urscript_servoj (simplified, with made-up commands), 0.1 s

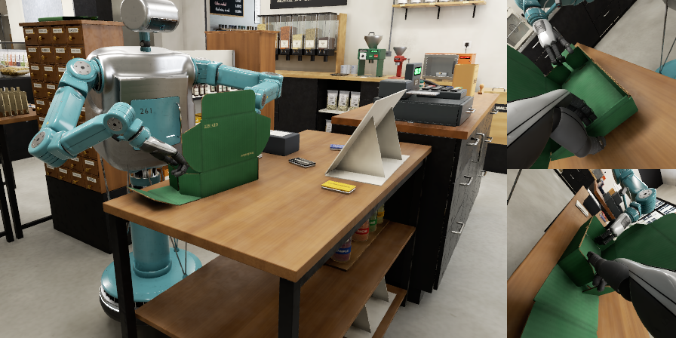R joints 48 34 -29 102 -109 81 133, 523 -163 48, 20 2 -98, 15 99 5, 0, tips 65 95 79, 22 70 100, 5 73 105. L joints 90 36 -87 95 90 -66 -23, 502 119 43, -5 25 -97, -18 95 25, 30, tips 15 -25 124, 21 -68 125, 4 -71 125. Torso joints 243. Base. Camera 1520 -668 425, -73 61 -30, 64 77 0
right: servoj([0.8319, 0.6010, -0.5086, 1.7786, -1.8976, 1.4062, 2.3163])
right: rq_move(255)
right: set_thumb([0.065, 0.095, 0.079])
right: set_index([0.022, 0.070, 0.100])
right: set_middle([0.005, 0.073, 0.105])
left: servoj([1.5668, 0.6367, -1.5180, 1.6607, 1.5645, -1.1604, -0.3947])
left: rq_move(176)
left: set_thumb([0.015, -0.025, 0.124])
left: set_index([0.021, -0.068, 0.125])
left: set_middle([0.004, -0.071, 0.125])
set_torso([0.243])
set_base([0.000, 0.000, 0.0000])

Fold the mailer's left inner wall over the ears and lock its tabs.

right: servoj([0.8395, 0.5887, -0.5436, 1.7453, -1.9305, 1.4232, 2.3171])
right: set_thumb([0.064, 0.095, 0.079])
right: set_index([0.023, 0.070, 0.100])
right: set_middle([0.005, 0.075, 0.110])
left: servoj([1.5623, 0.6367, -1.5217, 1.6473, 1.5667, -1.1653, -0.4058])
left: rq_move(183)
left: set_thumb([0.015, -0.025, 0.123])
left: set_index([0.021, -0.065, 0.124])
left: set_middle([0.004, -0.068, 0.124])
set_torso([0.242])
set_base([0.000, 0.000, 0.0001])
